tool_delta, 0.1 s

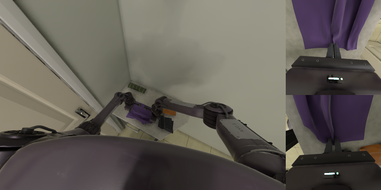R 94 817 272, -2 100 1, 42 0 91, 9. L -108 817 367, -1 100 0, -43 0 -90, 2. Base. Head 9 57. Camera 1631, 0 84 54, 100 0 0

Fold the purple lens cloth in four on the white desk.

R500500501500500500496 L500500500500500500498 B500500500
